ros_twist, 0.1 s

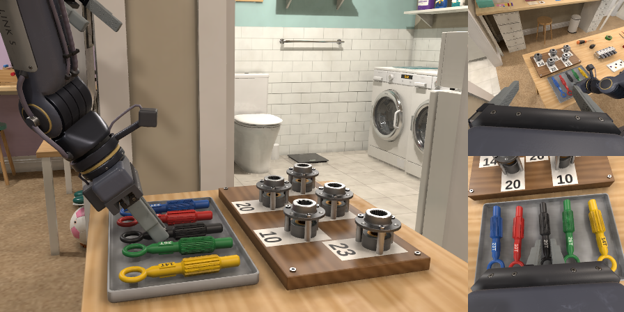R 466 -26 22, 55 0 -84, 0 -100 0, 18. L 399 225 318, 70 -37 -62, -48 -88 -2, 110. Camera 409 -646 288, 26 93 -24, 96 -27 1

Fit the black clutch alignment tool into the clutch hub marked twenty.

right_twist: {linear: {x: 0.000, y: 0.000, z: 0.000}, angular: {x: 0.00, y: 0.00, z: 0.00}}
right_gripper: {position: 0.000}
left_twist: {linear: {x: 0.000, y: 0.000, z: 0.000}, angular: {x: 0.00, y: 0.00, z: 0.00}}
left_gripper: {position: 0.110}
